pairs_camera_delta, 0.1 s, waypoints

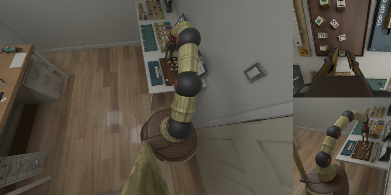R 234 -441 1059, 0 36 93, -98 19 -8, 31. Base. Camera 869, 0 -37 -93

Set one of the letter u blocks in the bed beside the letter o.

position x=+0 y=+4 z=+10 rotation rx=+0.0 ry=-0.1 rz=-0.9 | base forward=+0 left=+0 turn_left=+0.1
